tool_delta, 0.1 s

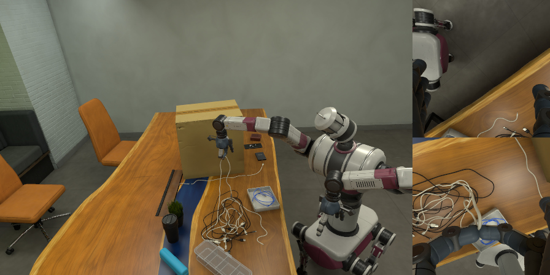R 35 857 1395, 4 100 7, 41 -8 91, 0, tips 0 -11 129, 23 77 145, 0 4 130, -23 77 145. L 468 948 917, 1 100 1, -78 1 -63, 126, tips 0 76 145, 23 -74 147, 0 -74 147, -23 -74 147. Camera 1915, -4 46 89, 100 8 0

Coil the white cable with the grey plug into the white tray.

R521537519500503481500t500507496i500501500m500489493r500501500 L500500500
